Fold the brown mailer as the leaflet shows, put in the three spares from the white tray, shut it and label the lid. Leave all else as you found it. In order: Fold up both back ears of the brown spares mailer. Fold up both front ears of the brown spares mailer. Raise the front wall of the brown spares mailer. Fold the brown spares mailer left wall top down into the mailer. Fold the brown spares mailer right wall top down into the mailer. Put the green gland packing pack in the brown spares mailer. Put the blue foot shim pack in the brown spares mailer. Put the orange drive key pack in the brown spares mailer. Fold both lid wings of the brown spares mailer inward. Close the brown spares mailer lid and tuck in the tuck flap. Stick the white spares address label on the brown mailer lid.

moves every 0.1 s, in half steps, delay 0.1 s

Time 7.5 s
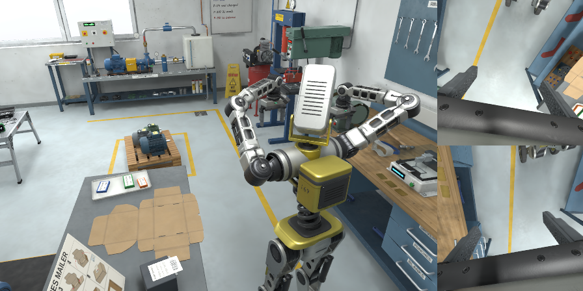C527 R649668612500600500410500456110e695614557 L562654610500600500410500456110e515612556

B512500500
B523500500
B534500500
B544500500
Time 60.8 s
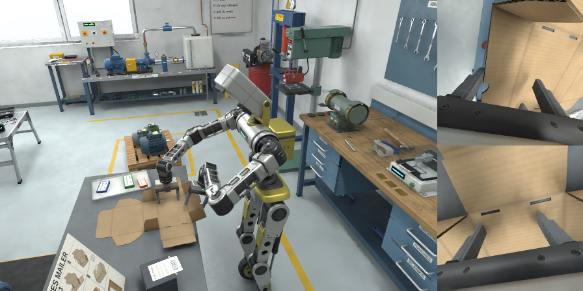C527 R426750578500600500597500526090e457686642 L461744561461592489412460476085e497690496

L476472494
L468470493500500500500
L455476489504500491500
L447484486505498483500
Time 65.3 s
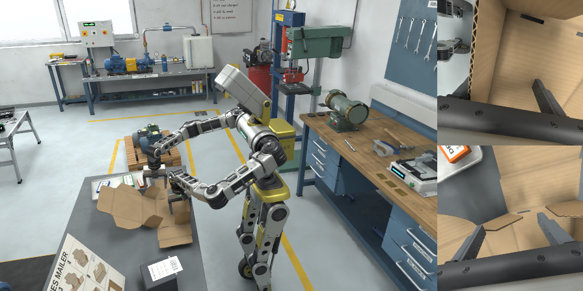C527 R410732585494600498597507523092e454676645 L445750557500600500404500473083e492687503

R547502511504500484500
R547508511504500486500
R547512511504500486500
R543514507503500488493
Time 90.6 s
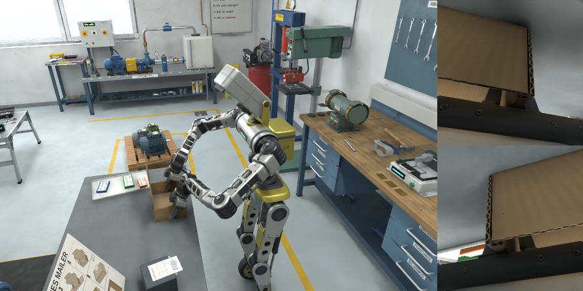C527 R417747599452587486528500404024e465684674 L434746543455588487528500404024e500690492

R506448502507500479500 L510402498510500467500e475442493
R504414500508500471507 L526410485510500472510e489452485
R509402504509500469500 L550426469508500477500
R522408516510500472515 L567442455505502483500
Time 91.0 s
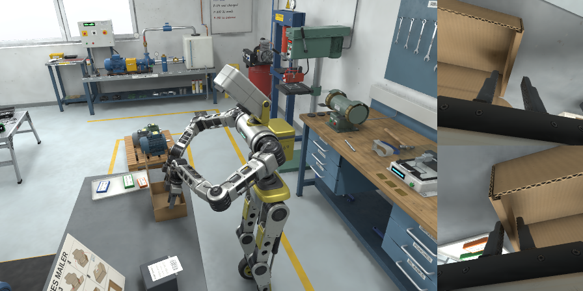C527 R418737599464593489528500404025e462678673 L436727542474596493528500404040e496679490

R541420532508500475500 L576452450503502488500
R557434546506500481500 L580456449502500490500
R567444552504502484500 L582458450503500488500
R572448557504502486500e526472550 L583458448503502488500
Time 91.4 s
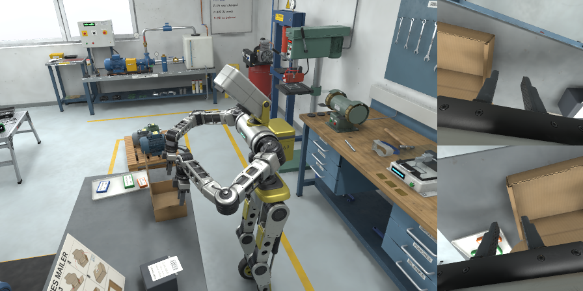C527 R426719605481598494528500404040e461670676 L452715532484599496527500404040e505675479

R572448557504502486500e529470549 L581458448503502488500
R572450555504502486500e532470548 L581458448503502488500
R572450555504502486500 L581460448501500487500e572462454
R572450557505502487500 L581458448500500489500e576454459
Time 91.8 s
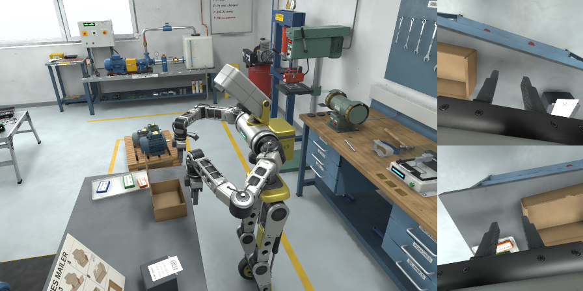C527 R441708617491600497526499404040e468664687 L470706521492600498525500403040e519670468

R572450557505502487500 L582458450503502488500e582460465
R555460543503502488500 L564468462
R528480521 L532486481502500494500
hold
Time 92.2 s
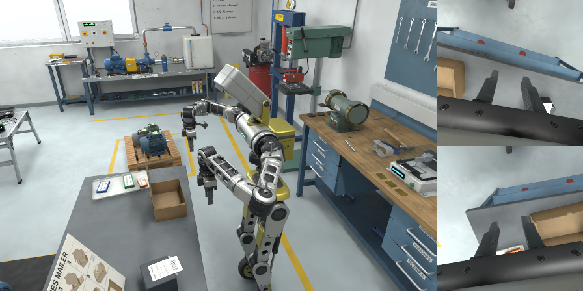C527 R456697628499600499525499403040e476659696 L486698511498600500524500403040e535662461

hold
L500500500498500499500
hold
hold
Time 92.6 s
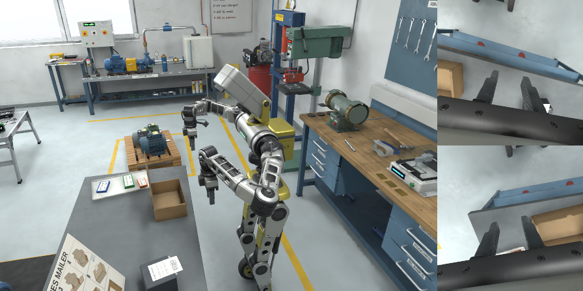C527 R456697629500600499525499403040e476659696 L487697510500600500525500403040e535661460

E493500
E474501
E446502
E414503
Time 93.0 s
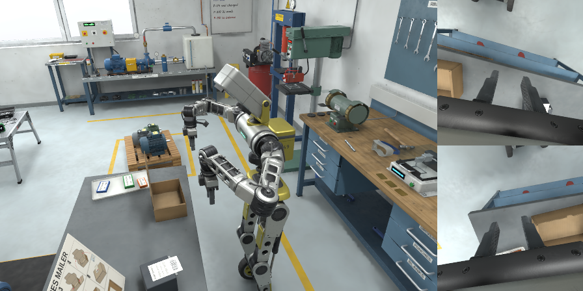C527 R456697629500600500525500403040e476659696 L487697510500600500525500403040e535661460

E385504
E362505
E348506
E343506
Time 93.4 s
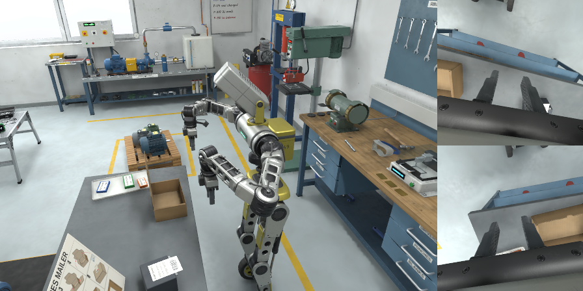C527 R456697629500600500525499403040e476659696 L487697510500600500525500403040e535661460

E348505
E362505
E384504
E414503
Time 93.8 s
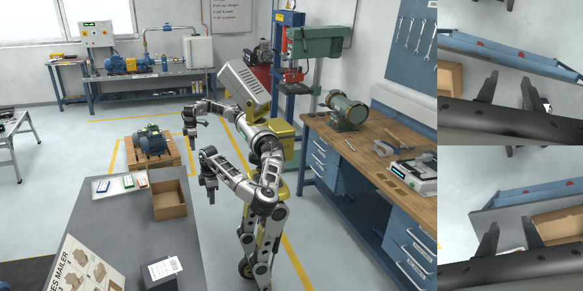C527 R456697629500600500525499403040e476659696 L487697510500600500525500403040e535661460

E448502
hold
hold
hold
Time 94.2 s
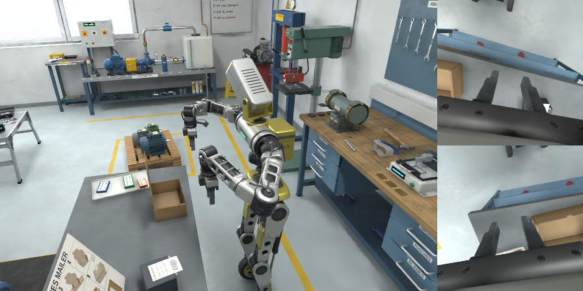C527 R456697629500600500525499403040e476659696 L487697510500600500525500403040e535661460

hold
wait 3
B500500504
B500500512
B500500523
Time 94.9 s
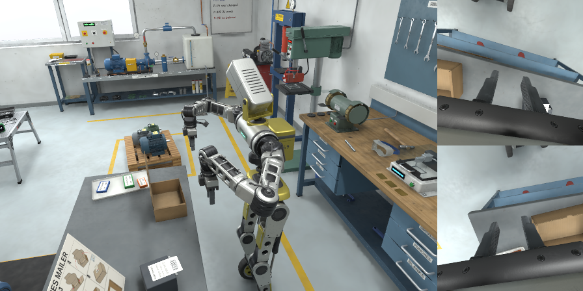C527 R456697628500600499525499403040e476659696 L487697510500600500525500403040e536661460

L501500498 B500500533
B500500541
R498500499 B500500549
B500500557
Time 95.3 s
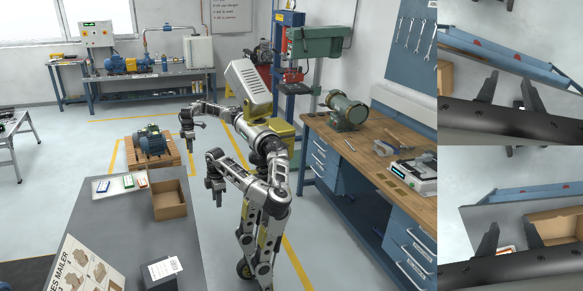C527 R453697619500600500534499406040e466659688 L495697504500600500534500406040e548661459

L501500498 B500500564
R501500498 B500500569
B500500574
B500500577
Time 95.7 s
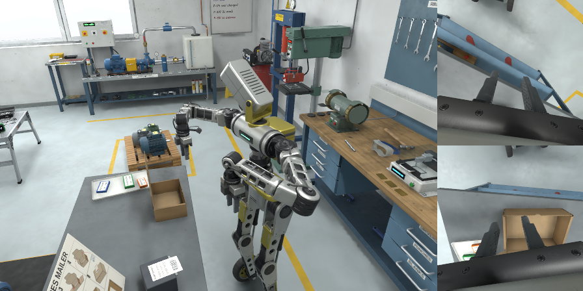C527 R449697600500600500551499414040e449659670 L512697495500600500551500414040e573661461

B500500579
B500500580
B500500580
B500500579
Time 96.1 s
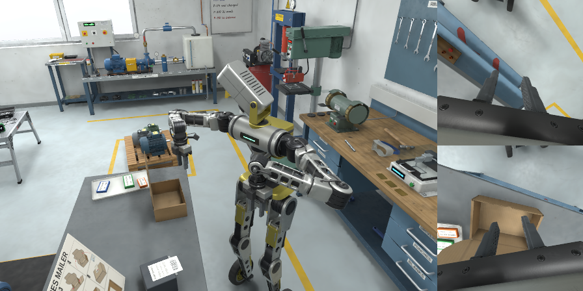C527 R450697575501600500570499429040e433659644 L536697488500600500570500428040e603661470

B500500576
B500500572
B500500567
B500500561
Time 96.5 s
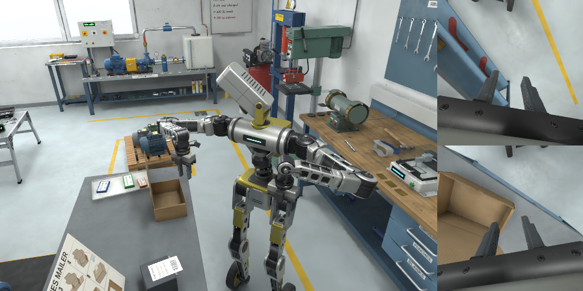C527 R456697552501600500585500447040e423659615 L559697487500600500584500446040e629661485

B500500554
B500500546
B500500537
L498500500 B500500528
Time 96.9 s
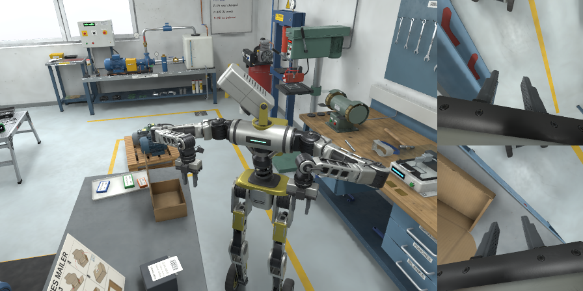C527 R463697537500600500592500462040e421659593 L576697490500600500592500461040e645661499

B500500519
R498500502 B500500510
B498500504
L498500500 B494500506
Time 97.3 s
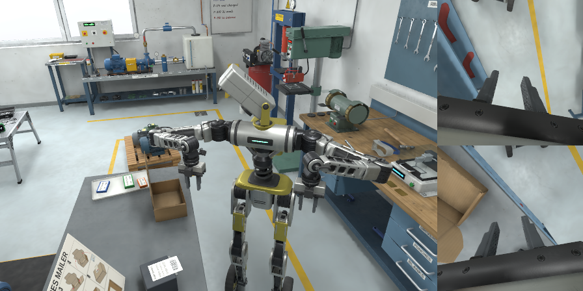C527 R467697531500600500595500468040e421659585 L583697492500600500595500467040e651661505

B489500513
B484500521
B478499527
R502500500 L502500500 B473499533
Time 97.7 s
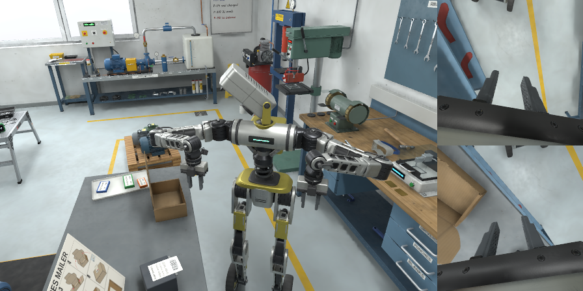C527 R470697533501600500596499471040e423659585 L587697497500600500596500471040e655661513

B469499538
L502500502 B464499544
B460498550
B455498555
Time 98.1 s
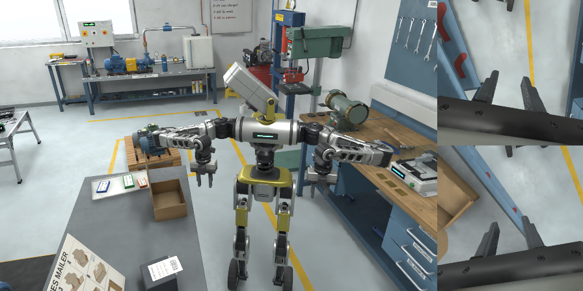C527 R481697536501600500598499482040e428659583 L601697514500600500598500482040e667661538

B452497560
B448497564
R500500500 B445496568
B442496572
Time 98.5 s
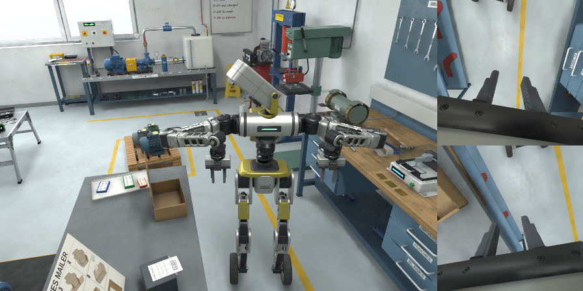C527 R497697545500600500600500500040e436659581 L619697545500600500600500500040e679661580

L501498503 B439496575
R500500500 B437496578
B435495580
B434495582
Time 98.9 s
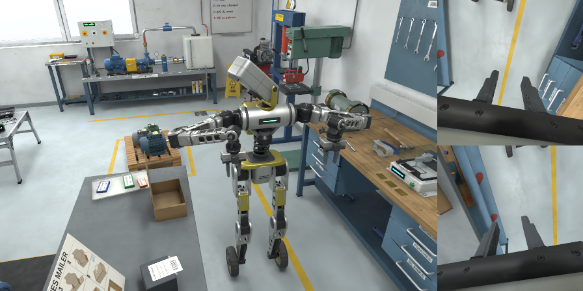C527 R514697559500600500597500523040e447659581 L633697587500600500597500522040e684661635

B432495584
L500500500500498500500 B432495585
B432494585
L499500499500500500500 B432494584
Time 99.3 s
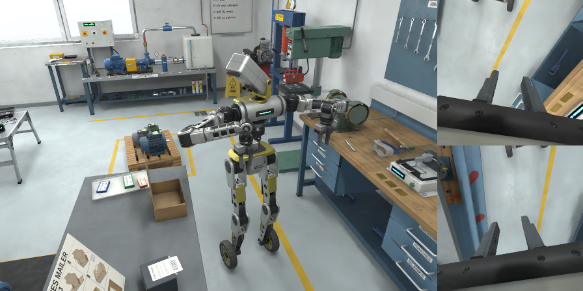C527 R529697580500600500589500547040e459659583 L638697637500600500589500547040e674661696

B432495583
B433495583
B434495581
B436495579
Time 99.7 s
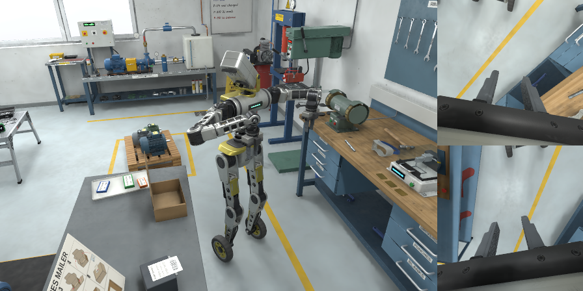C527 R538697604500600500574500567040e469659589 L629697686500600500574500567040e649661753

B439496576
B441496573
B444497570
B447497566
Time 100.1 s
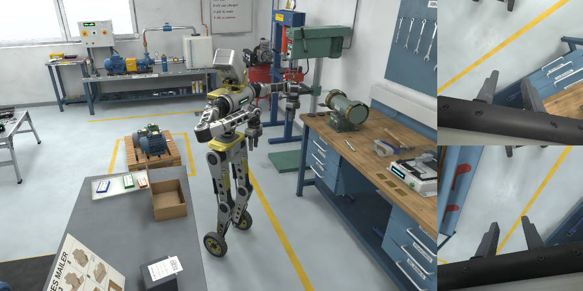C527 R541697627500600500556500583040e477659597 L610697728500600500556500583040e614661797

B450497562
B454497557
R500500498 L500500498 B458498552
R500500498 B463499546
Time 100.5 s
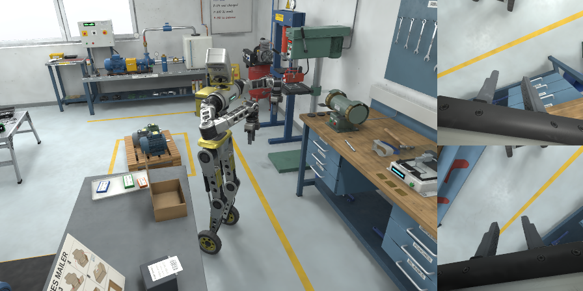C527 R539697645500600500540500592040e482659604 L588697758500600500539500592040e579661827

B467499541
L502500498 B472499535
B476499529
B482500522
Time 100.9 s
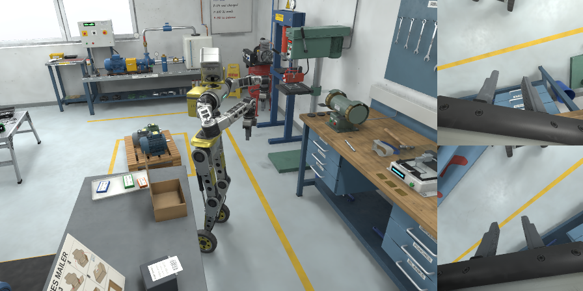C527 R536697658500600500528500596040e485659609 L570697775500600500527500596040e553661843

B487500516
R500500498 L502500498 B492500510
B497500503
B500500493
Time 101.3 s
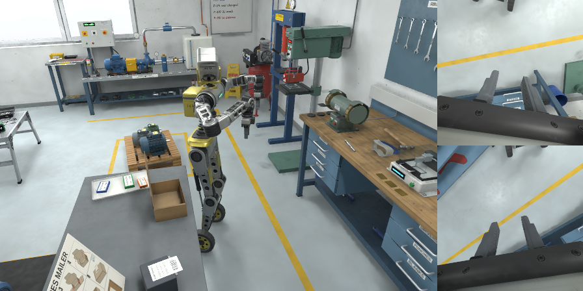C527 R534697662500600500522500597040e486659611 L562697782500600500522500597040e541661848

B500500482
B500500469
B500500458
R498502498 L500500498500502500500 B500500448
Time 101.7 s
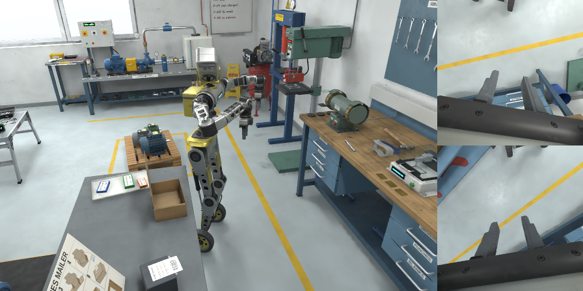C527 R530697659500600500527500596040e479659611 L564697777500600500527500596040e547661844

B499500440
L500500498 B499500432
B500500427
B500500424
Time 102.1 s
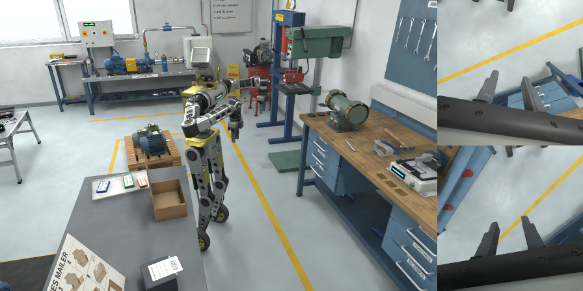C527 R514697649500600500544499590040e455659611 L569697759500600500545500589040e564661828

R500500500 B500500423
B500500424
B500500427
B500500432
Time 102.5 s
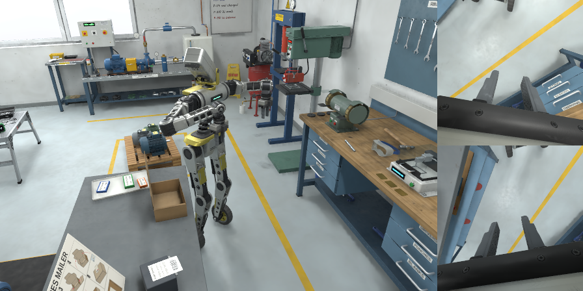C527 R492697641500600500564499577040e425659617 L570697735500600500564500577040e582662804

B500500439
B500500447
B500500457
B500500468
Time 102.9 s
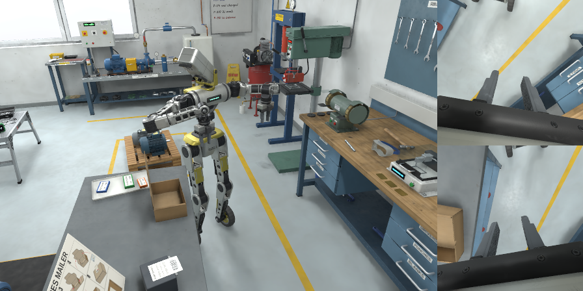C527 R472697638501600500577499564040e403659628 L567697716500600500577500563040e591662781

R503500500 L501500502 B500500480
hold
hold
L501500502
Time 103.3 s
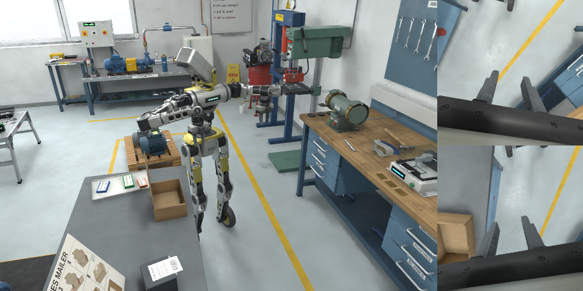C527 R466697638501600500581499559040e396659632 L565697709500600500582500558040e594661773

hold
hold
hold
R458510498500502500528
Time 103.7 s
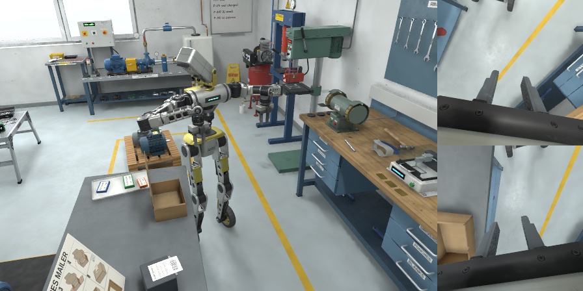C527 R466697638500600500581499559040e396659632 L566697710500600500581500558040e594661773

R414522494500506500500
R395526493500508500500
R398524493500508500500
R400524492500506500500
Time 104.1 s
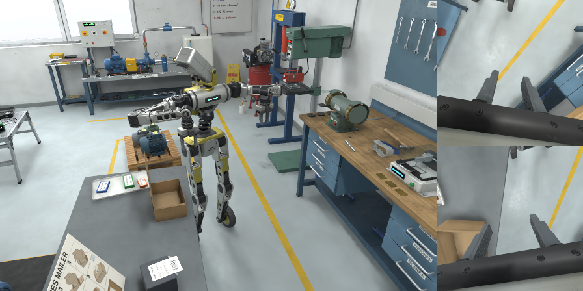C527 R449702637501600500583499555068e380657643 L565697710500600500581500558040e594661773

R398524493500506500500
R398524493500506500500
R398524493500508503500e451472602
R400524492500508503500e464478594
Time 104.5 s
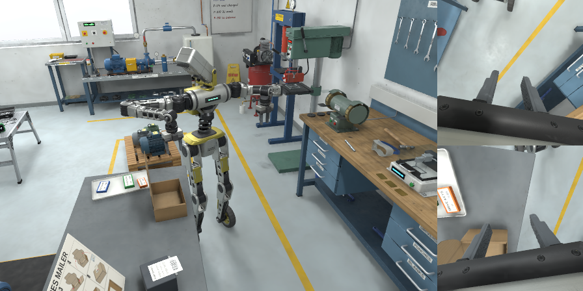C527 R426707636501600500586499551068e363650666 L566697710500600500581500558040e594661773

R400524492500506500500e475482588
R398524493500506500500
R398524493500508500500
R400524492498508501500
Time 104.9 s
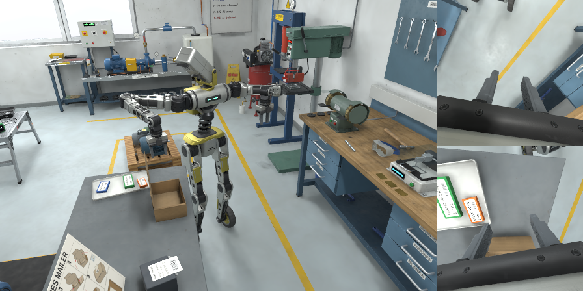C527 R404712634501600500588499547068e357645685 L566697710500600500581500558040e594661773

R400524492498506501500
R398524493501506502500e498498540
R398524493501508502500e499502528
R400524492498508501500e499506524
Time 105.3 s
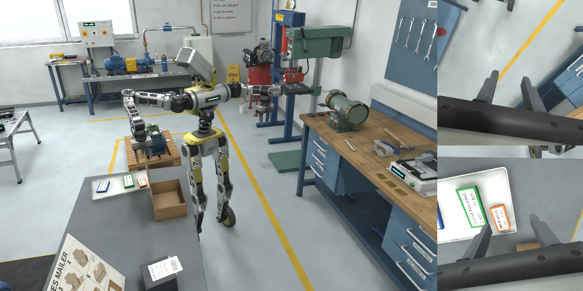C527 R382718633500600501591499542068e356643697 L566697710500600500581500558040e594661773

R400524492498506501500
R400526492500506500500
R405524493501506502500
R442514497500504503500
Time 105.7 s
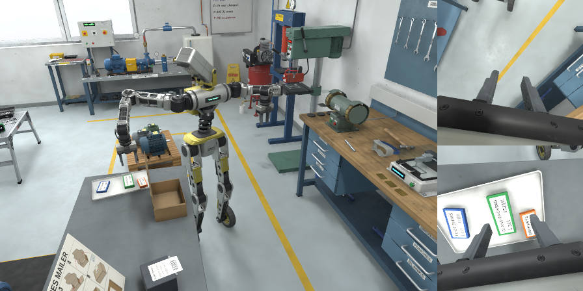C527 R360723632501600500593499537068e356644700 L566697710500600500581500558040e594661773

R482504499
hold
hold
R502500499500500500500
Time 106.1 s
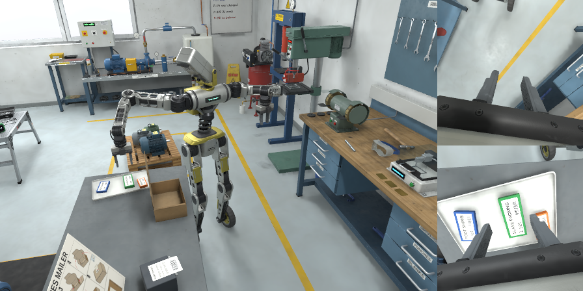C527 R355724632500600500593500536068e356645699 L566697710500600500581500558040e594661773

hold
R506520488
R515560468
R519590460e501534436
R517600466e503540436
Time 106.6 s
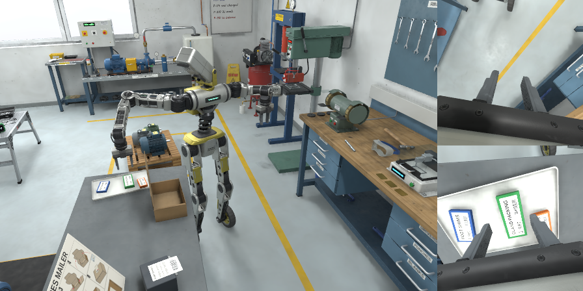C527 R357730628500600500593500536068e356647694 L566697710500600500581500558040e594661773

R508582481e506526449
R504552492e505512471
R500526500
R500508500
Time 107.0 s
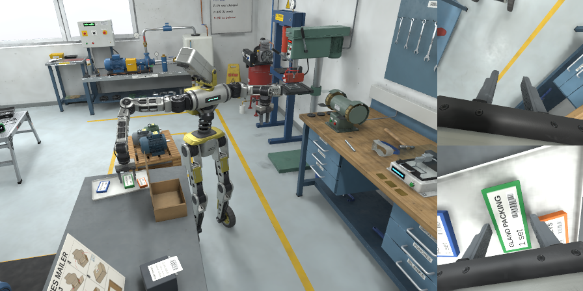C527 R359748623500600501593500536068e357653683 L566697710500600500581500558040e594662773

hold
R500500500
R500500500500498500492
hold
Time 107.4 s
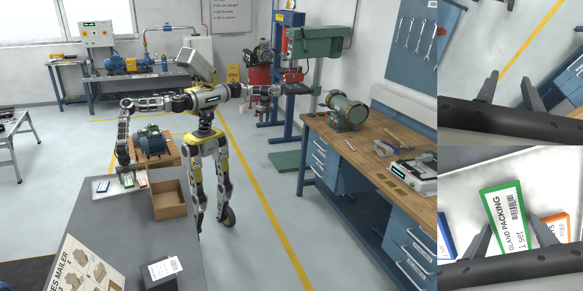C527 R359749623500600500593500536067e357653683 L566697710500600500581500558040e594662773

R500500500500500500492
hold
R500500500500500500492
hold
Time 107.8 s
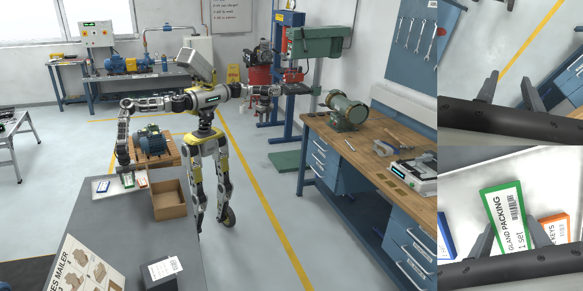C527 R359749623500600500593500537055e357653683 L566697710500600500581500558040e594662773

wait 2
R500456500
R502412499
R511398501
R528406503
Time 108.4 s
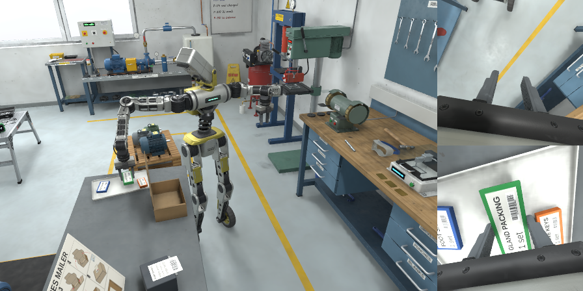C527 R359740623500600500593500537055e356651687 L566697709500600500581500558040e594662773

R558434503502502499500e500486516
R586464503e500498500
R599486503500502500500e502500483
R602496504500504500500e503504472
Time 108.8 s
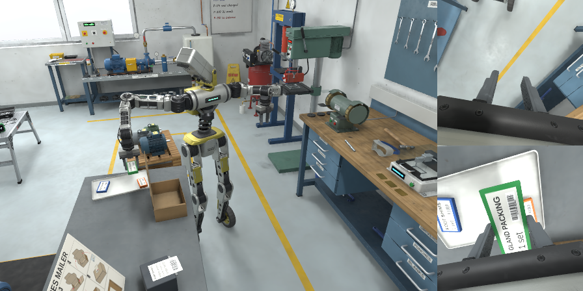C527 R371725624500600500593500536055e356647691 L566697710500600500581500558040e594662773

R605500504
R605500501
R603500495502502499500
R600500482502504499500
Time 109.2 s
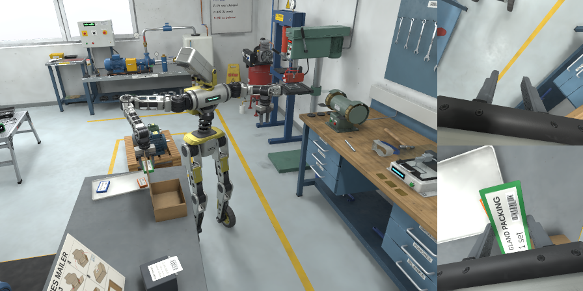C527 R393724624500600500594500534055e357648683 L566697710500600500581500558040e594661773

R592500461
R580500440499502498500
R561500422500504500500
R545498409
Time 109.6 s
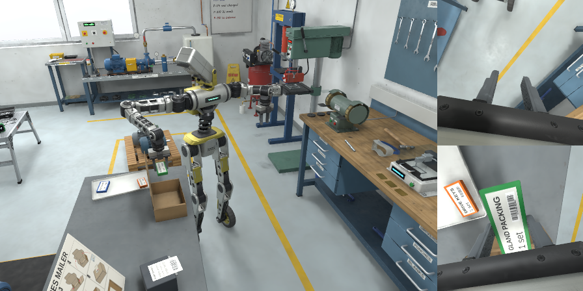C527 R413725616500600501595500532055e363652665 L566697710500600500581500558040e594661773

R533498403497502500500
R526500401497502500500
R522500399
R522500399500502500500
